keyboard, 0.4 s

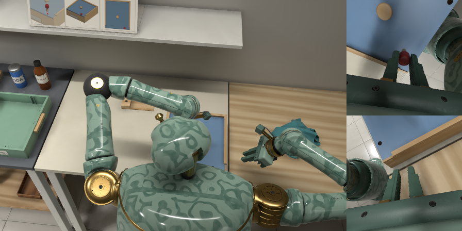R 286 1079 711, -57 79 24, 37 -1 93, 15. L 52 1057 751, -1 100 1, 14 1 -99, 20. Base. Camera 1213, 1 77 64, 100 -2 0

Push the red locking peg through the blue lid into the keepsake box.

L> d54 f2 s30 x10
